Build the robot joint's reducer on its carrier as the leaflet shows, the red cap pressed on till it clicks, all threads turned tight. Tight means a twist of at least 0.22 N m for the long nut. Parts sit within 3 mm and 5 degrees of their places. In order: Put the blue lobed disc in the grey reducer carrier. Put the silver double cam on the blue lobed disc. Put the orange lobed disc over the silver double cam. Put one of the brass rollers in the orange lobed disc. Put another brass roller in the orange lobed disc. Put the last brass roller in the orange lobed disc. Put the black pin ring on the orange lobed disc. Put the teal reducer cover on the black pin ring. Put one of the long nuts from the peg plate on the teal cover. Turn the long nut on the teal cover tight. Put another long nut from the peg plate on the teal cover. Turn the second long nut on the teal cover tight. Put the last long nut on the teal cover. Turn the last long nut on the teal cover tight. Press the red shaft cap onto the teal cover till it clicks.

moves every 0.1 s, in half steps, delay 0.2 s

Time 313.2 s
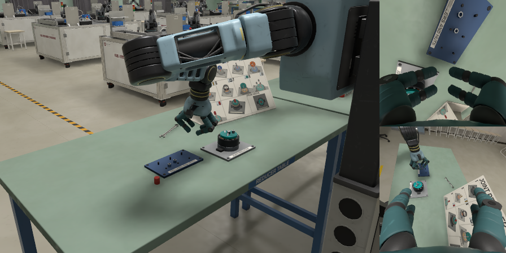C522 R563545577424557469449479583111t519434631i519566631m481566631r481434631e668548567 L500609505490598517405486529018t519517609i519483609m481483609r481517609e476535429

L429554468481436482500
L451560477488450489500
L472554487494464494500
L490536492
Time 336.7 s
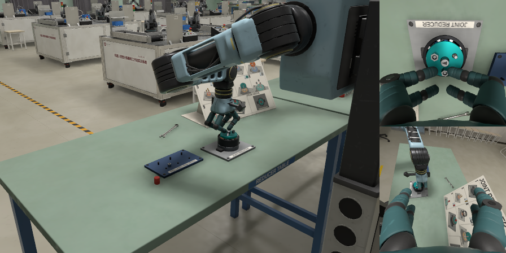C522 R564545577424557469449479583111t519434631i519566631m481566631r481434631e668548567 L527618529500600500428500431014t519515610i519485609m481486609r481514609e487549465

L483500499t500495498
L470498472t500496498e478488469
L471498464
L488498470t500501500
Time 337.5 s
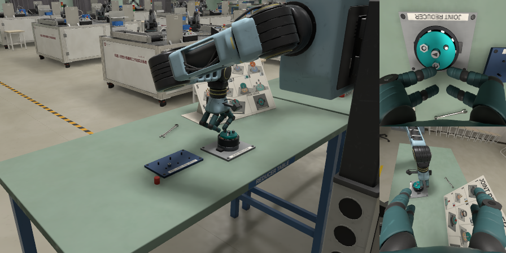C522 R563545577424557469449479583111t519434631i519566631m481566631r481434631e668548567 L522617529500600501428501431015t519514609i519483610m481486609r481514609e485548463

L509496499500468500500i500505499
L502494499500466500500i500505499
L497496499500474500500i500503499
Li500502499
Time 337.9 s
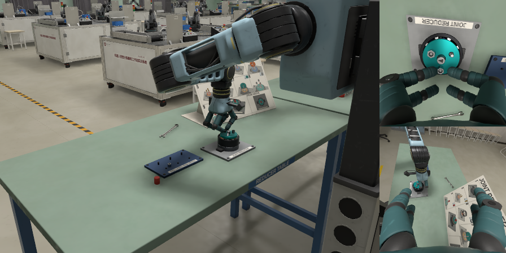C522 R564545577424557469449479583111t519434631i519566631m481566631r481434631e668548567 L525617528500600500435500424013t519514609i519485610m481486609r481514609e486549463

hold
Li500499500
Li500498500
hold
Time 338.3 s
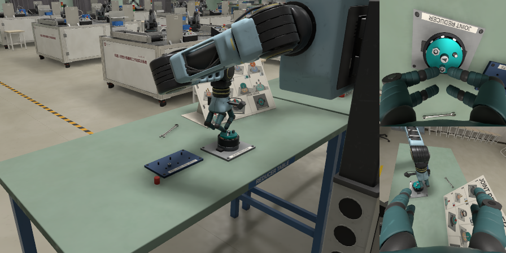C522 R563545577424557468449479583111t519434631i519566631m481566631r481434631e668548567 L524617528500600500444500417011t519514609i519488609m481486609r481514609e486549463

Lt500495500i500505500m500505500r500495500
Li500505500
Lt500495500m500505500r500495500
Lt500495500i500499500m500505500r500495500
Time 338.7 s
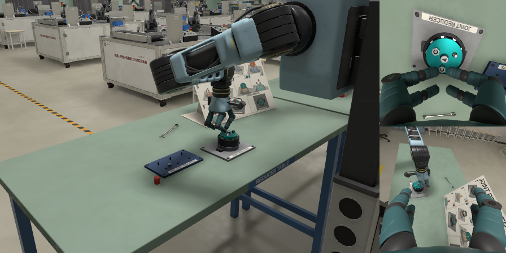C522 R563545577424557469449479583111t519434631i519566631m481566631r481434631e668548567 L524616528500600500444500417007t519512609i519488609m481488609r481512609e486549463

Lt500500501m500505500r500495500
L501500497t500500499i500501500m500501500r500500499
Lt500498498i500506497m500503497r500498497
Lt500497498r500497497
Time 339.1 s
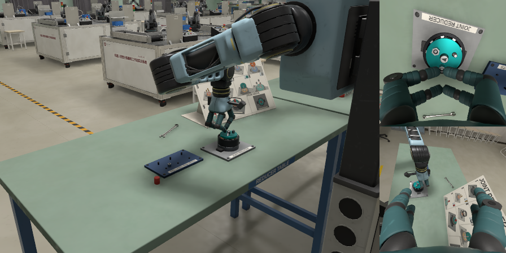C522 R563545577424557469449479583111t519434631i519566631m481566631r481434631e668548567 L524616528500600500444500417003t519508609i519489609m481493609r481507609e486549463

hold
Li500504498m500503498
Lt500497499i500505498r500496498
Lt500497498i500506497m500504497
hold
Lt500496497i500507495m500505496r500495496
hold
Lt500495497i500508495m500506496r500494496
hold
Lt500494496i500509494m500507495r500493495
hold
Lt500493495i500510492m500508493r500492494
hold
Li500511492m500509493r500491494
Li500512491m500510493r500491493
Lt500492494i500513490m500510492r500490492
hold
Lt500491493i500514489m500511491r500489491
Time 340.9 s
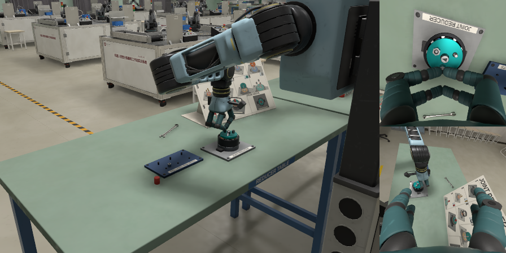C522 R563545577424557469449479583111t519434631i519566631m481566631r481434631e668548567 L525616528500600500444500417000t519508608i519491608m481495607r481505607e486549463

hold
Li500515488m500512490r500489490
Lt500490492m500513489r500488489
hold
Lt500489491i500516486m500513488
Lm500514488r500487488
Li500517485m500514487r500486488
hold
Lt500488490i500518484m500515486r500485486
hold
Lt500487489i500519482m500516484r500485485
L501500497500508500500
L502500499500516500500i500519481r500484484
L503500501500524500500
L503500501500526500500t500486488i500520480m500517483r500483483
L503500501500528500500
L503500501500526500500t500486487i500521479m500518481r500483482
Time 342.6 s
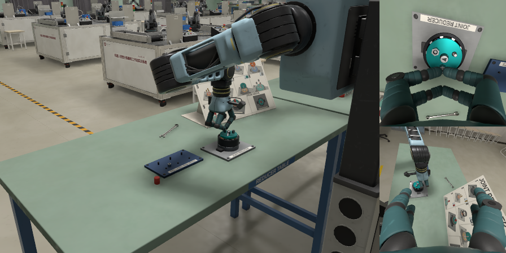C522 R563545577424557469449479583111t519434631i519566631m481566631r481434631e668548567 L525616529500600500439500421000t519508608i519491608m481495607r481505607e486549463

L503500501500528500500
L503500501502528499500t500485486i500522477m500519480r500482481
L503500501503528501500
L503500501501526502500i500522476m500519479r500481480
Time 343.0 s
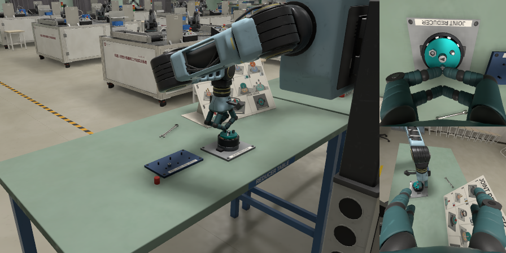C522 R563545577424557469449479583111t519434631i519566631m481566631r481434631e668548567 L525616529500600500427500431000t519508608i519491608m481495607r481505607e486548464

L502502499501518502500
L501502497500512500500t500484485i500523475r500481479
hold
hold
